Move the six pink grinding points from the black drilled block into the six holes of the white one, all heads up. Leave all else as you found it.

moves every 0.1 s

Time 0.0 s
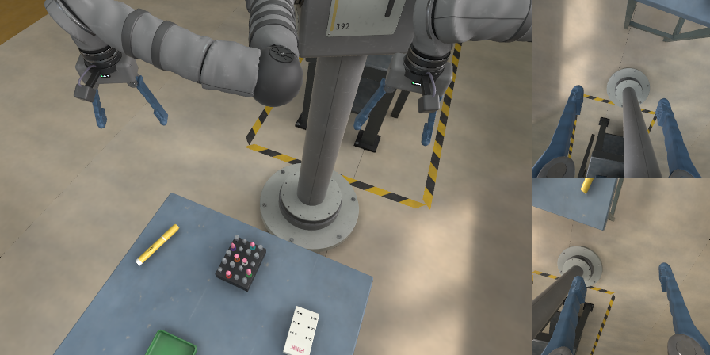C556 R422639384500600500400500494124e502593366 L564631368500600500405500532124e647572380

hold
Re502491500
Re505476501
Re507461503
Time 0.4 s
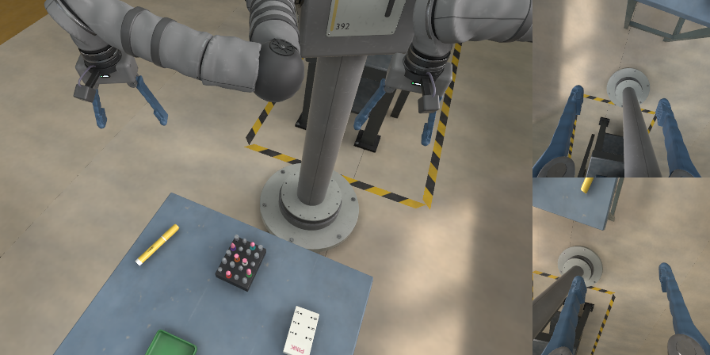C556 R422639384500600500400500494124e502590367 L564631368500600500405500532124e647572380

Re508453505
Re506450508
Re504449510
Re502449513
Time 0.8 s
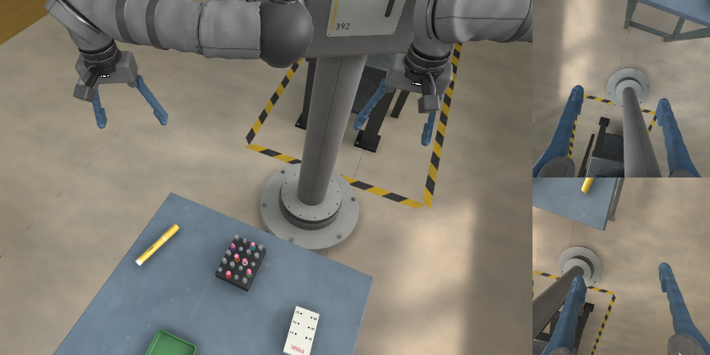C556 R422639384501600500400501494124e504574369 L564631368500600500405500532124e647572380

Re500448516
Re497449519
R501500499500500500460e496457518 L501500500
R504502496499499500460e499473512 L502500500
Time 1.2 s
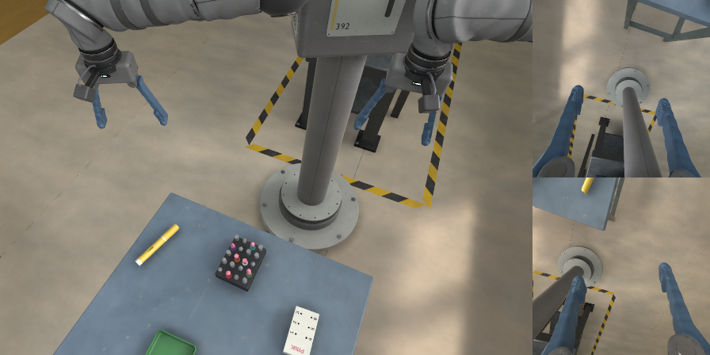C556 R422639384501600499400501494124e503557375 L564631368500600500405500532124e647572380

R508505490498498499460e503488506 L505500500
R514508482495497498500 L509500501
R521512472493496497500 L513500501
R529516463490495496460e513497502 L516500501
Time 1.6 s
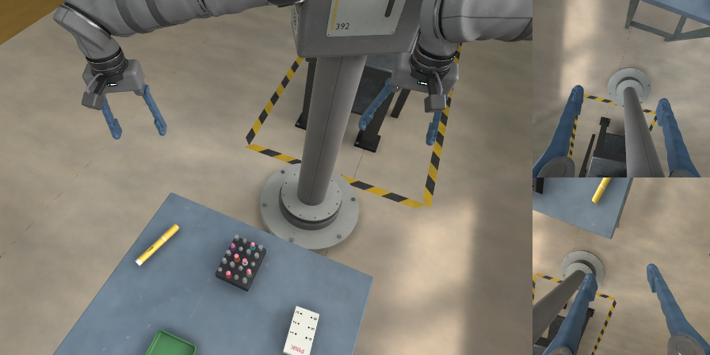C556 R427642377503600494400502490084e505554376 L567631368500600500405500532124e649573381

R535519456488494495460e514496503 L519500501
R538520451486493494460 L520500501
R540520449484493494460 L520500501
R541520448484492495460 L519500501
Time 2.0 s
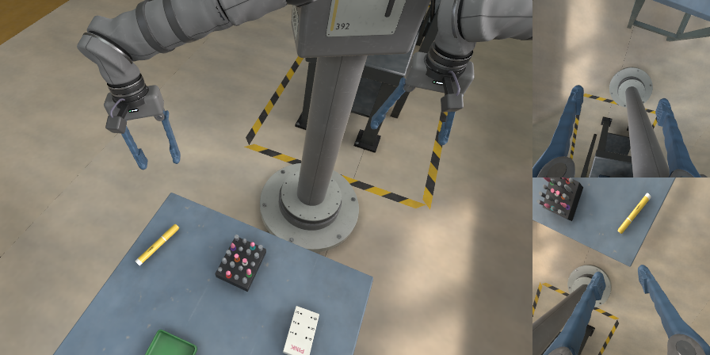C556 R440649361510597479402506482044e510554377 L574631368500600500405500532124e655573384

R542520448484493495460 L519500501
R542520447484493495472e515510498 L519500502
R542520447484493495500e513511498 L520500501
R541520447483493496500e513513497 L520500501
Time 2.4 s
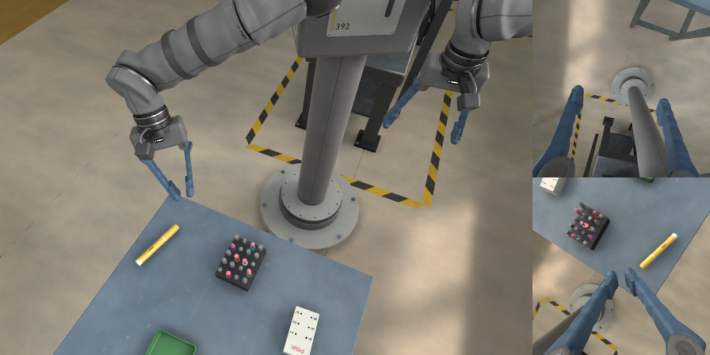C556 R455656343518591463404508472012e516557376 L581631369500600500405500532124e662573387

R541519448483493497500e514516496 L519500501
R542519448483493497500 L519500501
R541519449483493497500 L519500502
R540519451483494497500 L520500501
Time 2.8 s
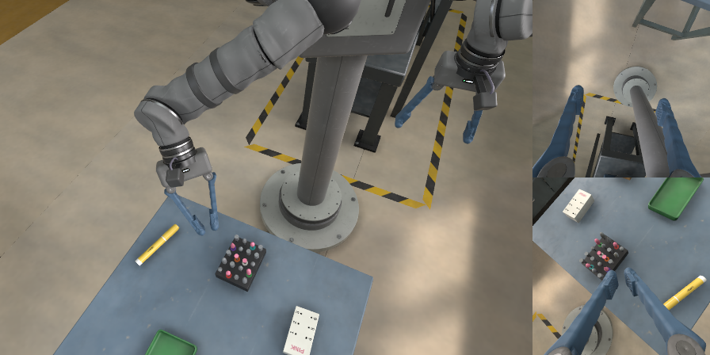C556 R469663325525582448407505463012e521564375 L587631369500600500405500532124e667573390

R536518455485495497500 L519500501
R531515462487496498500 L517500501
R524512470489497499500e506516497 L514500501
R516508479492498499500 L510500501
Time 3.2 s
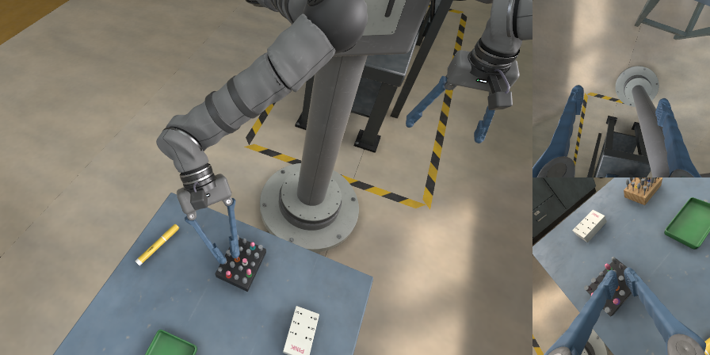C556 R479668312530573438409501458012e525571373 L593631370500600500405500532124e672573394

R509505487 L506500500
R504502494 L503500500
R502501498499500500500
hold
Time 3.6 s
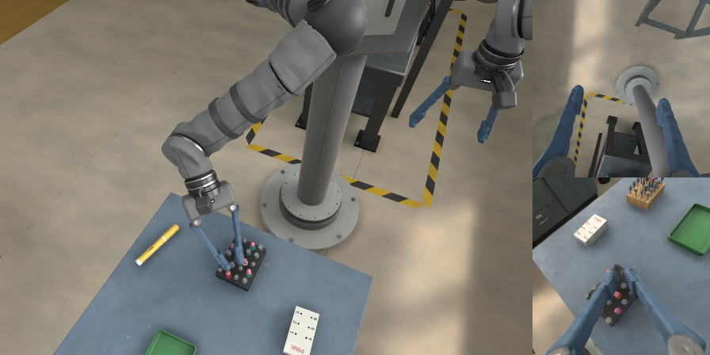C556 R481669310530571436409500458012e525573373 L594631370500600500405500532124e674573395

R500500500
hold
R500501500
R499503500500499500500
R499506500
R500510500
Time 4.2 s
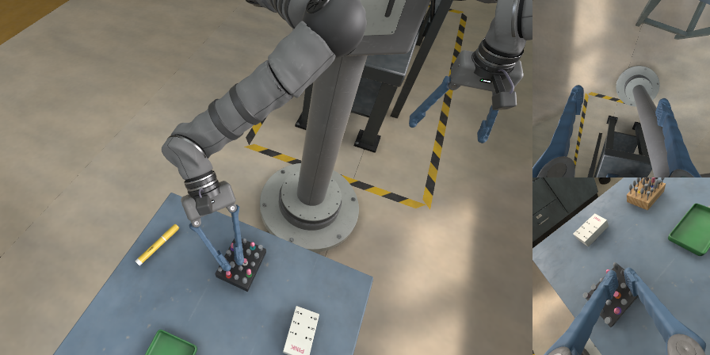C556 R481669310531571436410500457012e524573373 L594631370500600500405500532124e674573395

R500511500
R500509500
R500505500
hold
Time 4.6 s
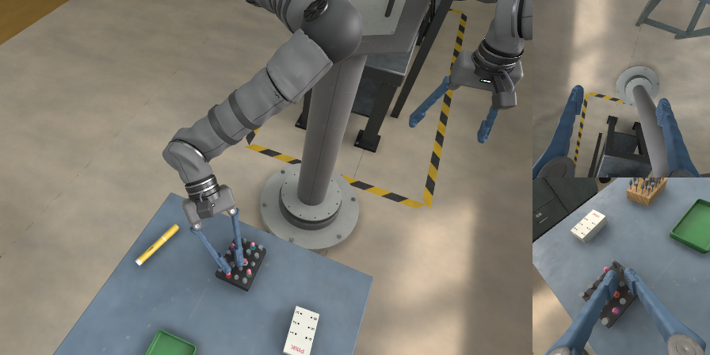C556 R481672310531571436410500457012e524576372 L594631370500600500405500532124e674573395

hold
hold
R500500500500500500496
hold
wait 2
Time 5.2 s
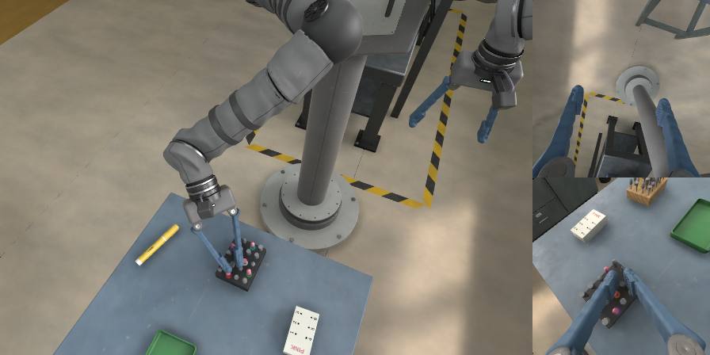C556 R481673310531571436410500457009e524576372 L594631370500600500405500532124e674573395

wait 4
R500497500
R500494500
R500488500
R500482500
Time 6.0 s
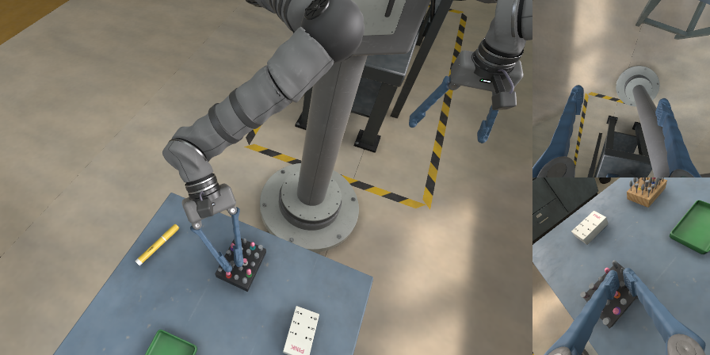C556 R481671310531571436410500457009e524575372 L594631370500600500405500532124e674573395

R500475500
R500471500
R502471498e505479508
R507475495500498500500
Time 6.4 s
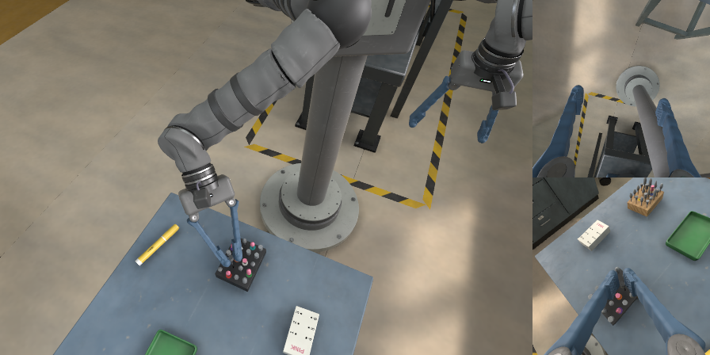C556 R481662310531571436410500457009e526569374 L594631370500600500405500532124e674573395

R517481488500496500500
R528488481500494500500
R541494473500492500500
R551498467500490500500e517505505
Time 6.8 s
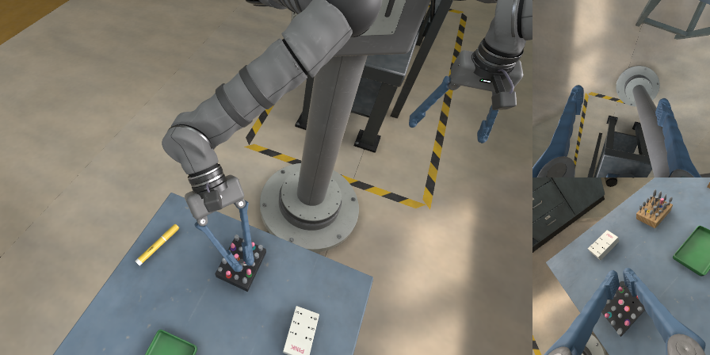C556 R489657304534571438412500452008e530567377 L594631370500600500405500532124e674573395

R557502464499489500500e509500504
R558505463499489500500e505502502
R553511465499490500500e504510499
R546517470500491500500
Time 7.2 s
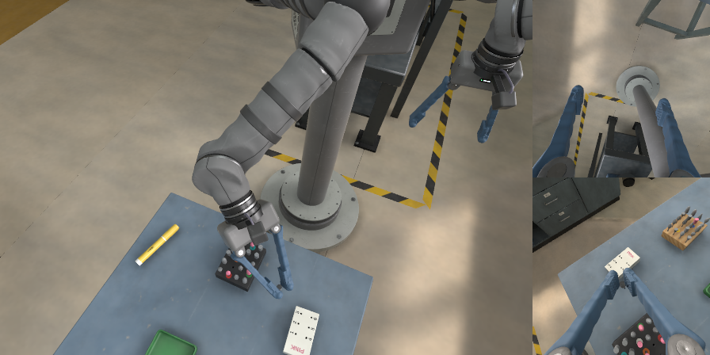C556 R508658292542571443420500441008e533568377 L594631370500600500405500532124e674573395

R534521478500493500500 L500500500
R522522486
R511517493499498500500
R505512497
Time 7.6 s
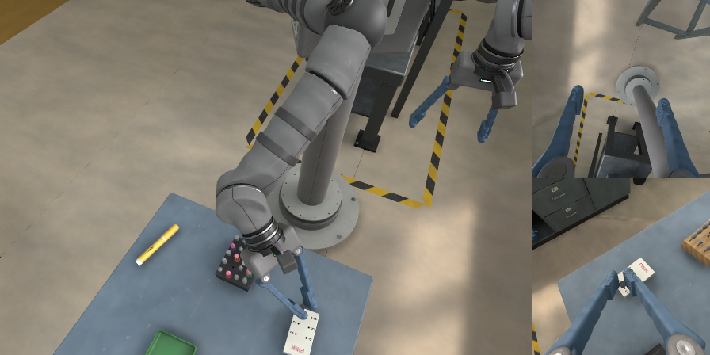C556 R518665286545571446424500436008e534575376 L594631370500600500405500532124e674573395

R501507499
hold
hold
hold
R500501501
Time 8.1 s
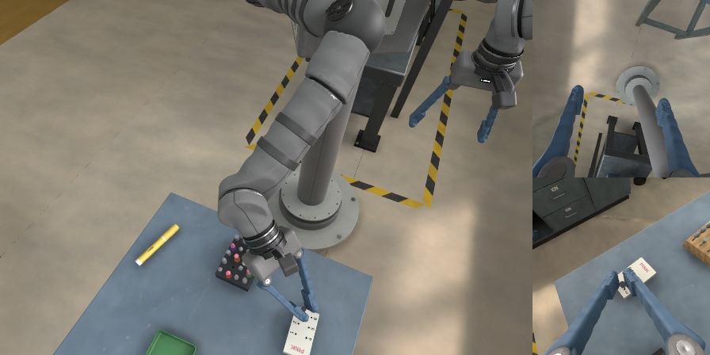C556 R518667285546571446424499435008e533576375 L594631370500600500405500532124e674573395

R500503501
R500505501
R500506500
R500505500
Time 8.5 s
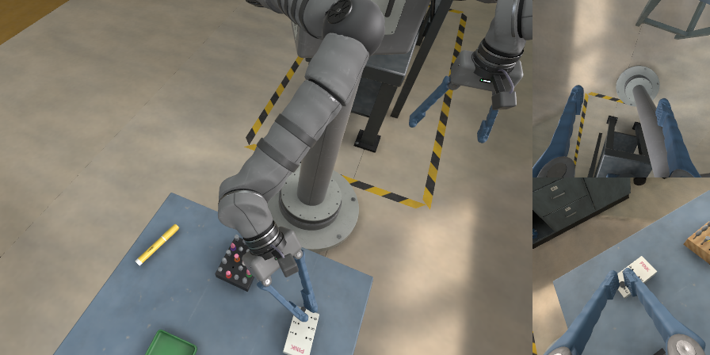C556 R518668286546570446424499435009e533577375 L594631370500600500405500532124e674573395

hold
hold
hold
R500504500
R500508500
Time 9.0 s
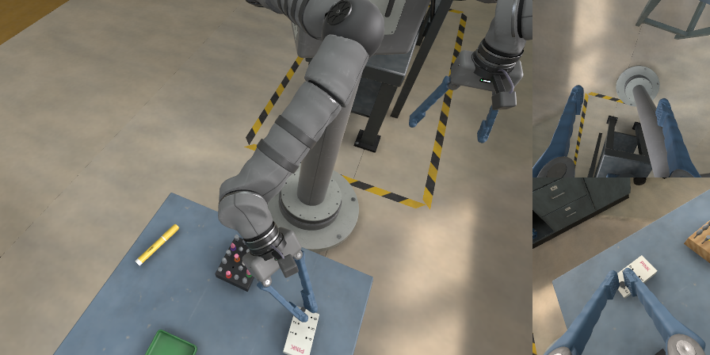C556 R518669286546570446424499435008e533578375 L594631370500600500405500532124e674573395

R500511500
R500510500500500500504
hold
R500503500
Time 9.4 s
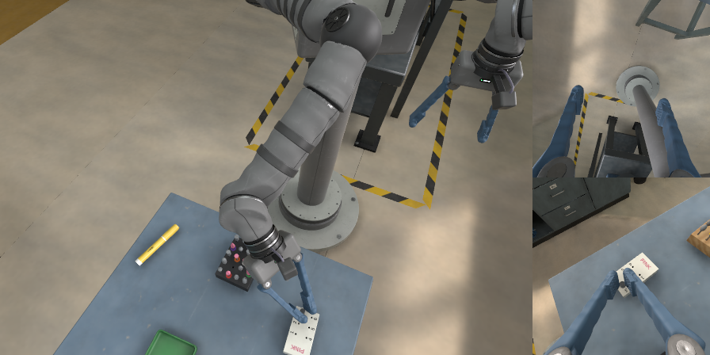C556 R518672286546571446424500435008e533580374 L594631370500600500405500532124e674573395

hold
hold
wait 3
R500497500
R500494500
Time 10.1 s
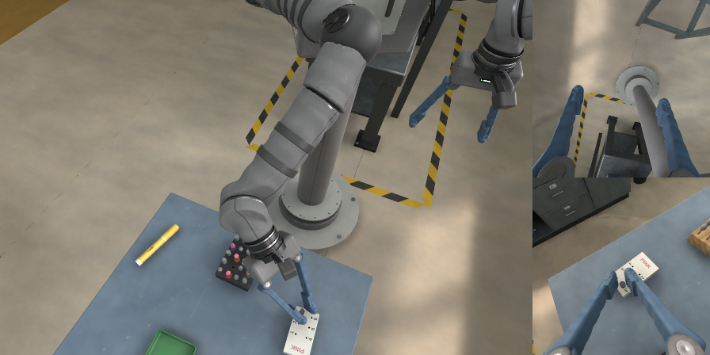C556 R518672286546571446424500435013e533580374 L594631370500600500405500532124e674573395

R499488500
R497484502
R490482505500499500500e494485501
R482484510501497500500
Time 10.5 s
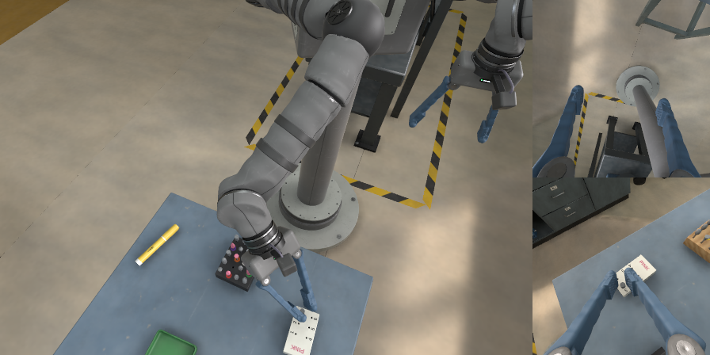C556 R517668286546571446424499435013e533577375 L594631370500600500405500532124e674573395

R469489516501495500500
R461494521501493500500
R454498525500492500500
R451500526501492499500
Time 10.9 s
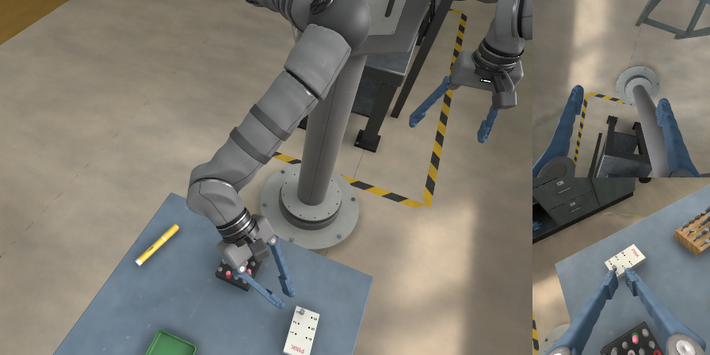C556 R505665293549571449428499430013e525573373 L594631370500600500405500532124e674573395

R450501526500492499500
R450502526501492499500e460503491
R454505525500492500500e466510492
R460507522500493500500e473518492
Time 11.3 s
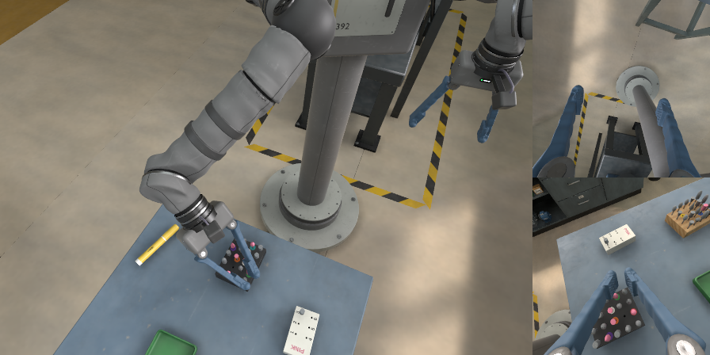C556 R488665302554571454435500424013e511573370 L594631370500600500405500532124e674573395

R470508517500494500500e479517494
R479507511
R489505506
hold
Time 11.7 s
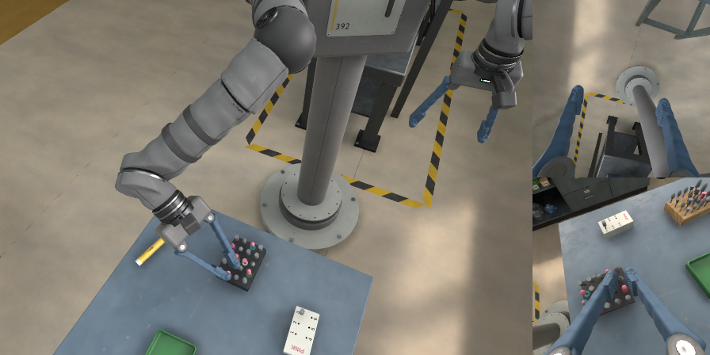C556 R480668306556571457439500421013e505578368 L594631370500600500405500532124e674573395

hold
hold
R500504500500499500500
R500508500
R500515500
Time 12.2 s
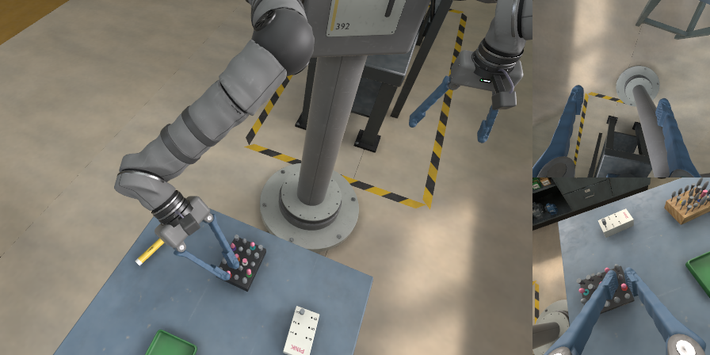C556 R479669306557571458440500420013e505579368 L594631370500600500405500532124e674573395

R500518500
R500516500
R500510500
hold
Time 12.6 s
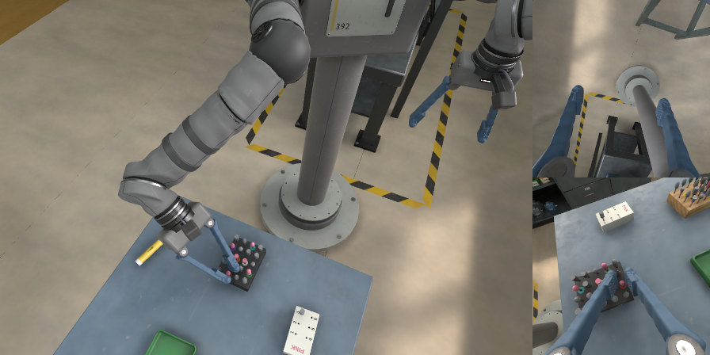C556 R479674306557571458440500420013e504582367 L594631370500600500405500532124e674573395

hold
hold
R500500500500500500496
hold
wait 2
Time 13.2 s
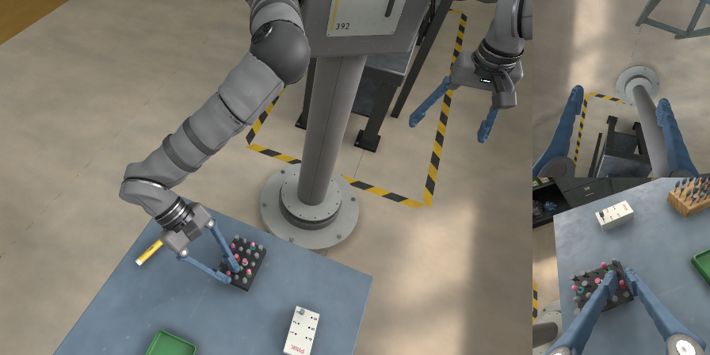C556 R479675306557571458440500420009e504583367 L594631370500600500405500532124e674573395

hold
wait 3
R500498500
R501494500
R501488500
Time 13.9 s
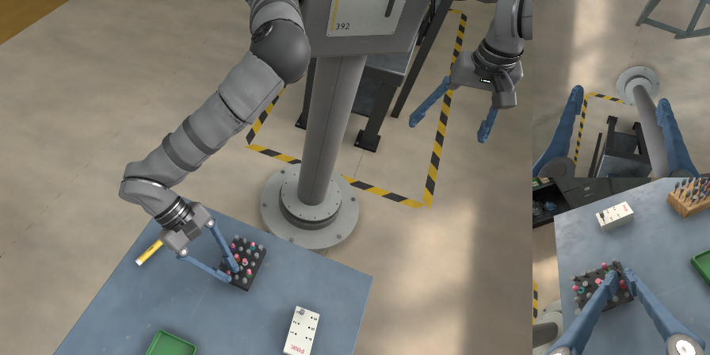C556 R479674306557571458440500420009e504582367 L594631370500600500405500532124e674573395

R500482500
R500475500
R500471500
R502470497
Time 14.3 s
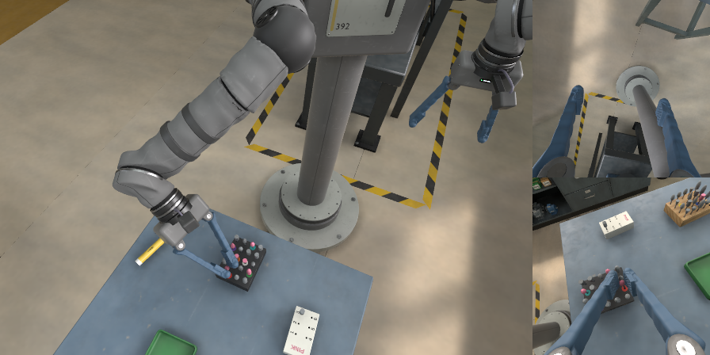C556 R479665306556571457440500420009e505577368 L594631370500600500405500532124e674573395

R506475494500501500500
R515482487500503500500
R524488480500505500500e522496504
R535493470500506500500
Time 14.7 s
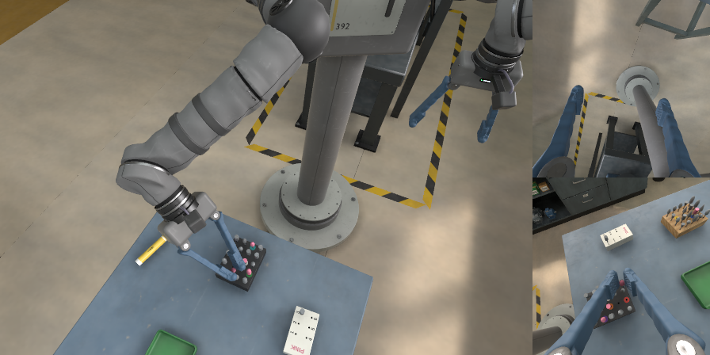C556 R485659302555571455437500422009e510574370 L594631370500600500405500532124e674573395

R543497463500508500500
R549502459500509500500
R550506457500510500500
R548512459500510500500
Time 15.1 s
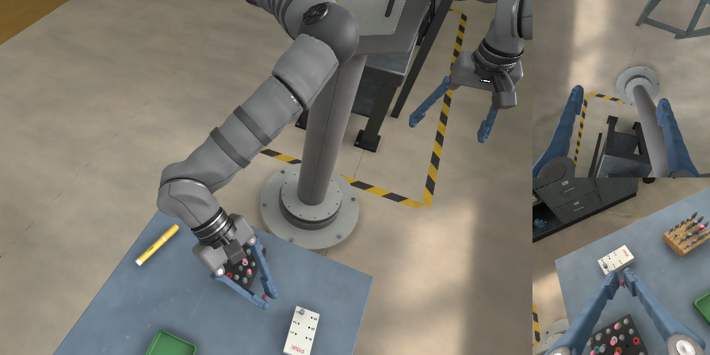C556 R501660288550571451429501429009e523578371 L594631370500600500405500532124e674573395

R545517461499509500500
R537521469499508500500
R528522477499506500500e510518502
R516518486
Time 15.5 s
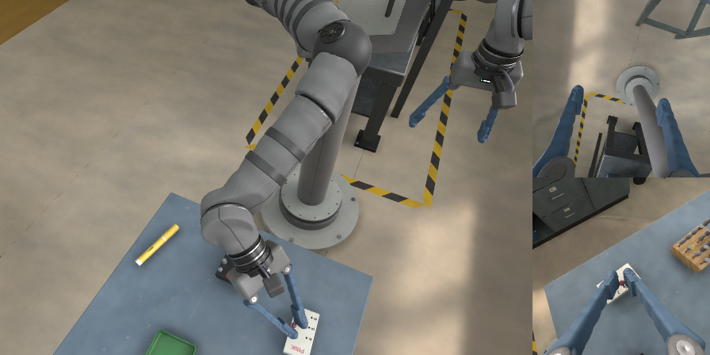C556 R513666278546571447424501435009e530586372 L594631370500600500405500532124e674573395

R507513493
hold
R500503500
hold
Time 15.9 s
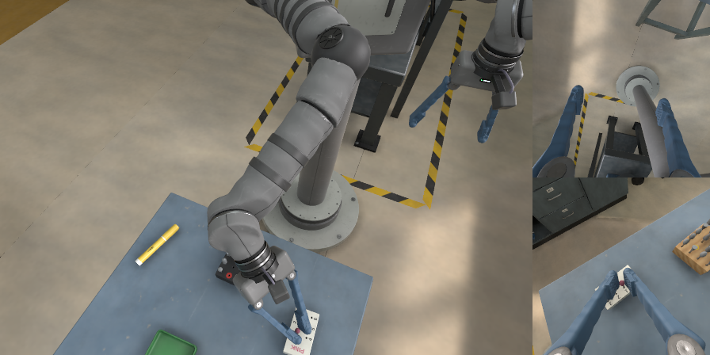C556 R514669276546571446423500436009e530587372 L594631370500600500405500532124e674573395

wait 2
R500501500
R500502500
R500504500
R500504500
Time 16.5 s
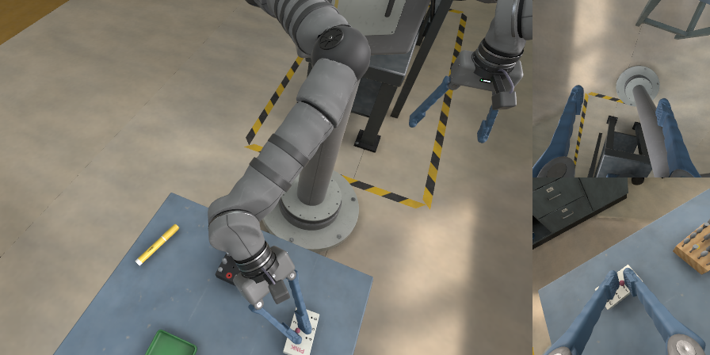C556 R514669276545571446423500436009e530588372 L594631370500600500405500532124e674573395

R500504500
R500504500
hold
hold
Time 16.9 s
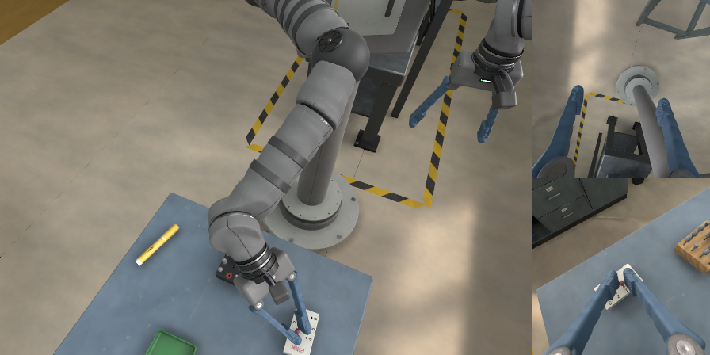C556 R514671277546571446423500436009e530589372 L594631370500600500405500532124e674573395

hold
R500504500
R500508500
R500511500
R500510500500500500503
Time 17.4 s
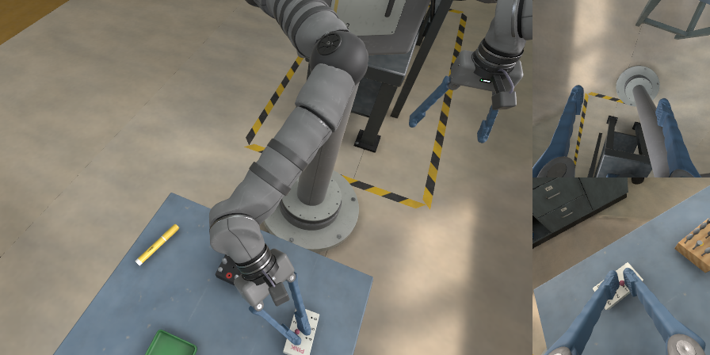C556 R514673276545571446423500436009e529590372 L594631370500600500405500532124e674573395

hold
hold
hold
hold
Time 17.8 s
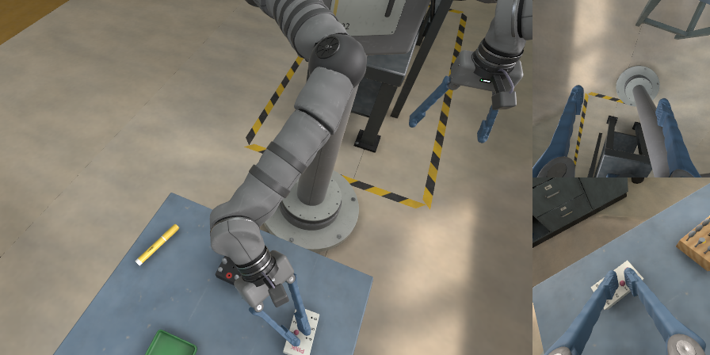C556 R514674277545571446423500436012e529591372 L594631370500600500405500532124e674573395

hold
R500500500
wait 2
R500498500
R500494500
R500488500
R499483501500501500505
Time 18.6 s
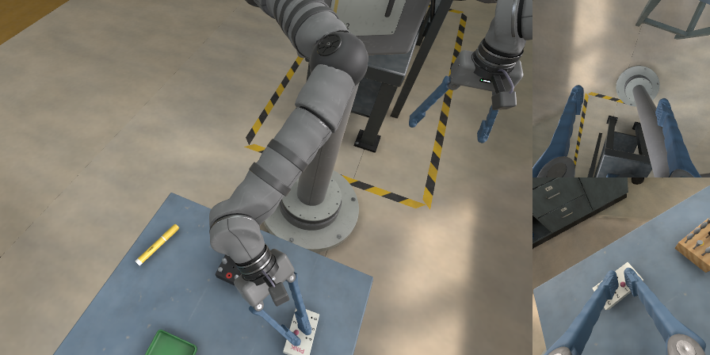C556 R514672276546571446423500436012e530590372 L594631370500600500405500532124e674573395

R495480506501502500500
R490480513502503501500
R481484523504505502500
R472491534505507503500e509477507
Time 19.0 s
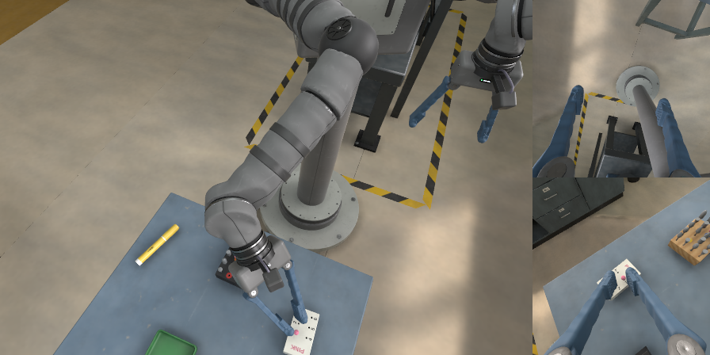C556 R510666282542573446421501439017e533585374 L594631370500600500405500532124e674573395

R463496544507509504495e505472507
R458499550508510504500e502469506
R456501554508511504500e500471506
R456503554508511504500e495470505
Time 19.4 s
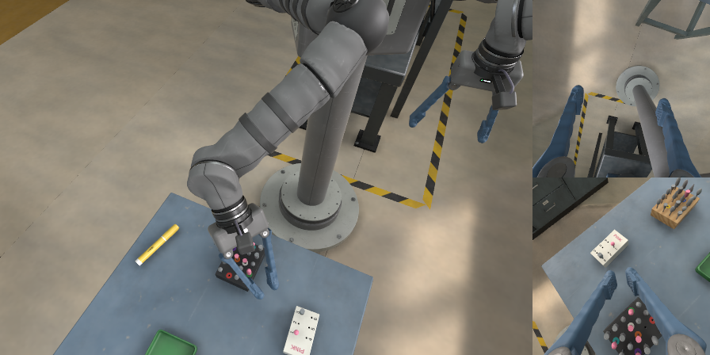C556 R496665298532578447414501450016e534575376 L594631370500600500405500532124e674573395

R458506551507511504500e491472504
R464509545507510504500e491479502
R473510534505507503500
R481508523504505503500
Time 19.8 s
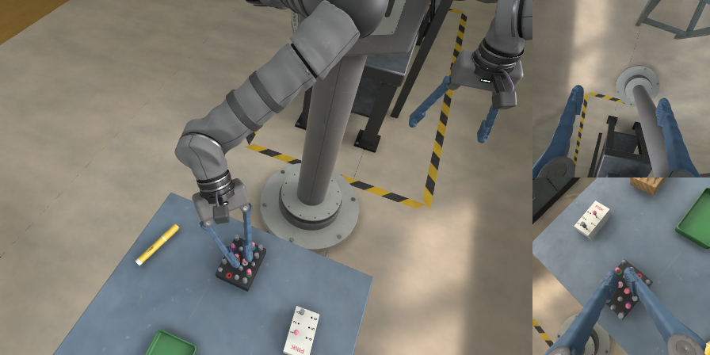C556 R484668313523583449409500460012e532568377 L594631370500600500405500532124e674573395

R490505512
hold
hold
hold
hold
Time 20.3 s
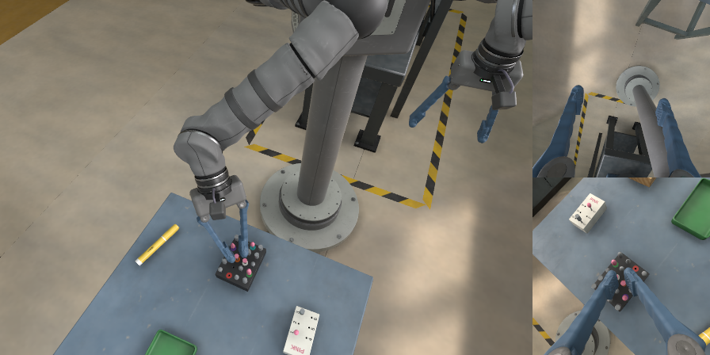C556 R483669315521584450408500461012e532568377 L594631370500600500405500532124e674573395

R500503500
R500507500
R500512500
R500515499
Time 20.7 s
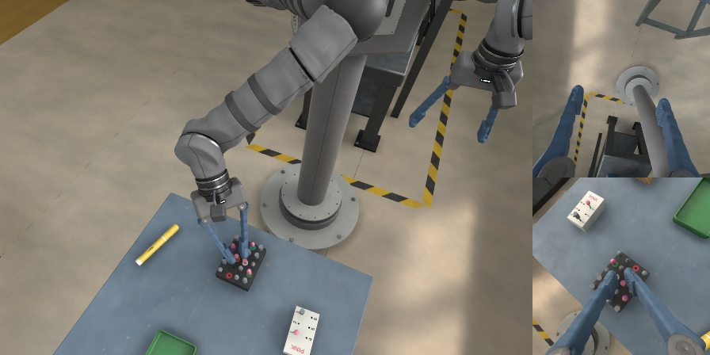C556 R483671315521584450408500461012e532569376 L594631370500600500405500532124e674573395

R500513500
R500508500
hold
R500502500
